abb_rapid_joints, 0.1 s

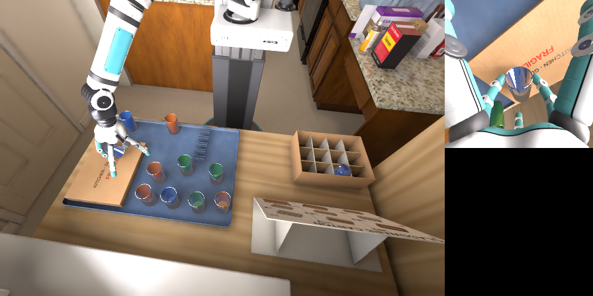R joints 36 62 74 1 32 49, 618 -404 887, 17 -11 -98, 5 -99 12, 158, tips 0 -118 127, 111 -36 129, 20 27 153, -69 95 129, -32 -10 153. Torso joints 806. Base. Camera 986 47 1552, -56 -6 -83, -14 99 2
MoveAbsJ [36.2,62.4,74.2,1.4,32.0,49.0], vmax, fine, tool0;
g_MoveTo 158.1;
Set_thumb [0.0,-118.4,126.9];
Set_index [111.5,-36.0,129.5];
Set_middle [20.4,26.6,153.2];
Set_ring [-69.0,94.6,129.4];
Set_little [-32.4,-10.2,153.3];
Set_torso [805.8];
Set_base [0.0,0.0,0.0];

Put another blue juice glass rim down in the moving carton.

MoveAbsJ [35.8,62.8,75.4,1.7,28.9,49.1], vmax, fine, tool0;
Set_thumb [0.0,-118.5,126.8];
Set_index [111.4,-36.0,129.5];
Set_middle [15.3,23.0,151.9];
Set_ring [-69.4,95.1,128.8];
Set_little [-27.6,-8.0,152.1];
